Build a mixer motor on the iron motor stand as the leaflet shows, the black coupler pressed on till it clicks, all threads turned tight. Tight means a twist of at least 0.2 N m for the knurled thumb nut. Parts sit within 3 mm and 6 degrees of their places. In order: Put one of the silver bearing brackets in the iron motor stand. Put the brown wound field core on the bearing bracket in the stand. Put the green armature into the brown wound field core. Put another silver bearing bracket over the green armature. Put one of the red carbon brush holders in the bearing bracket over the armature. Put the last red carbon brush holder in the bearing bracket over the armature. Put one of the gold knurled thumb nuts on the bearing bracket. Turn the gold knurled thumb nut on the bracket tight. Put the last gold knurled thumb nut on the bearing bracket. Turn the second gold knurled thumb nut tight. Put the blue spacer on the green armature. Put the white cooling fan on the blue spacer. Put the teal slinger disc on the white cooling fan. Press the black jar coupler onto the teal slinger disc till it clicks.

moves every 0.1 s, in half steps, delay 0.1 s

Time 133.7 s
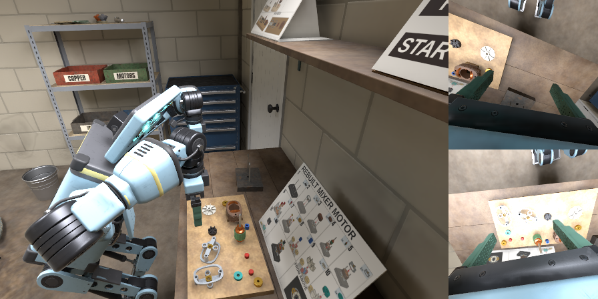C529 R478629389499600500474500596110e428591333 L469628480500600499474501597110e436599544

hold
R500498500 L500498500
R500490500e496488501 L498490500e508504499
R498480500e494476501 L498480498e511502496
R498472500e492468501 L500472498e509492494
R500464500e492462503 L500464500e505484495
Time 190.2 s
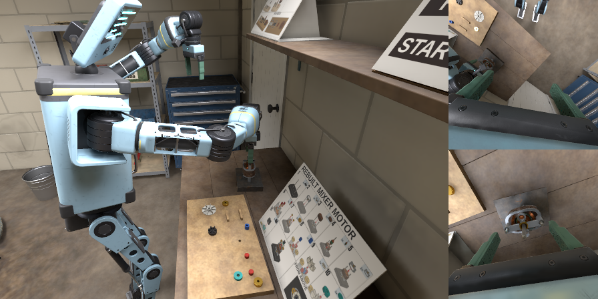C529 R526646501500600500496500600094e496592429 L467562529500600499446501584110e409543565

R494450455
R493468420
R492486390
R490500373
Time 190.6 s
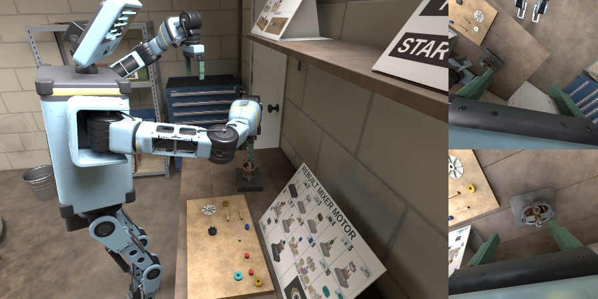C529 R524638486500600500496500600094e498590413 L467562529500600499446501584110e409543565

R487512367e484498370
R487518369e474494371
R487524369e463492377
R489528369
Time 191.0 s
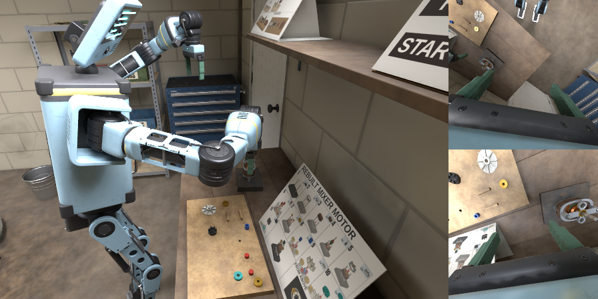C529 R522640461500600500496500600094e494590392 L467562529500600499446501584110e409543565

R489530369
R487536369
R488536371500500500500
R490536373
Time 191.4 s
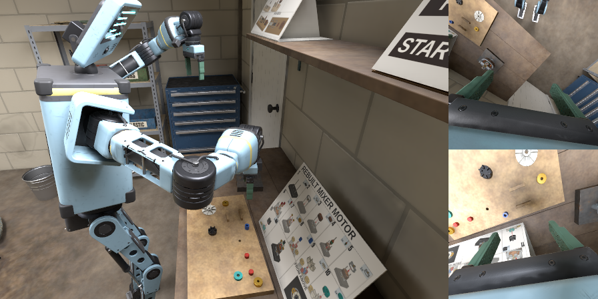C529 R519647432500600500496500600094e483587368 L467563529500600499446501584110e409543565

R490540375
R490546375
R491548383
R490546398
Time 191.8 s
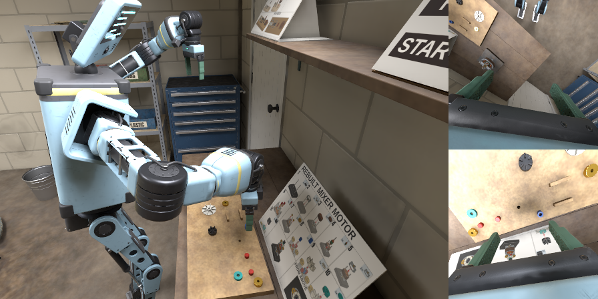C529 R517658402500600500496500600094e466578349 L467562529500600499446501584110e409542565

R493542422
R495534449
R498526471
R500516488
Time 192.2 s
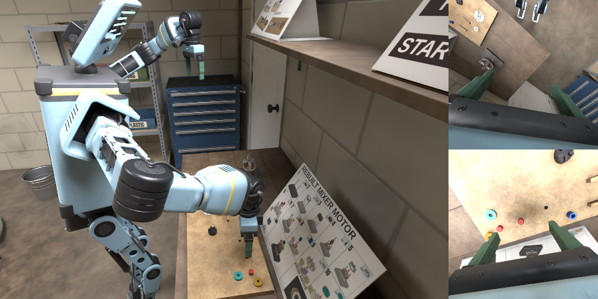C529 R516665391500600500496500600094e462575346 L467562529500600499446501584110e409542565

R501508496
R500504500
hold
hold
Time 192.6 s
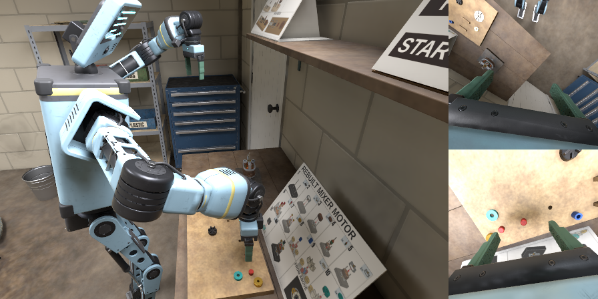C529 R516667390500600500496500600094e462575346 L467562529500600499446501584110e409542565

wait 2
R502508500500500500460
R502518500498500498460
R502524500498500500460
R502524502500500500460
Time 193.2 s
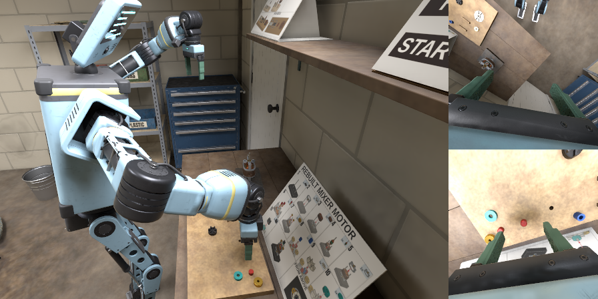C529 R516670390500600499496501600060e463577347 L467562529500600499446501584110e409542565

R502524500500500500467
R500524500
R500524500
R502524500
